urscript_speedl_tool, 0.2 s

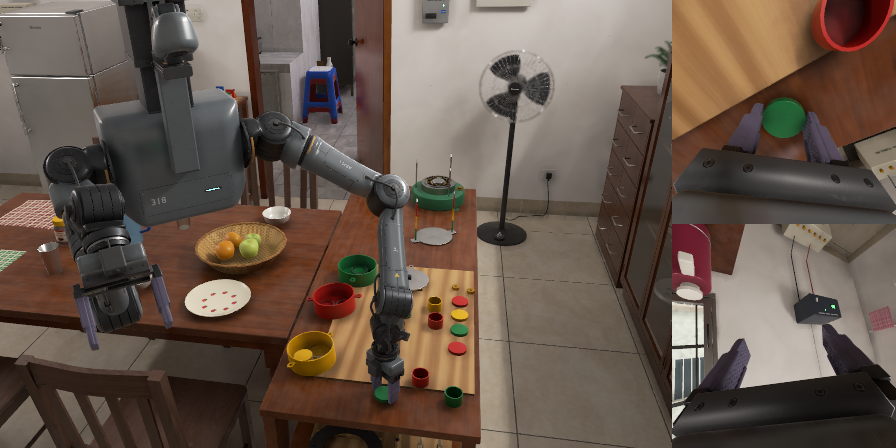R -317 523 697, 35 62 -70, 89 0 45, 94. L 91 1122 1193, 0 100 -1, 63 0 -78, 52. Base. Camera 1144, -2 46 89, 100 3 0

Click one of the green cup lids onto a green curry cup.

speedl(in_tool([0.000, 0.000, 0.000, 0.00, 0.00, 0.00]), a=5) # right
rq_move(0) # right
speedl(in_tool([0.051, 0.056, -0.097, 0.00, 0.00, 0.00]), a=5) # left
rq_move(140) # left
set_base([0.000, 0.000, 0.00])
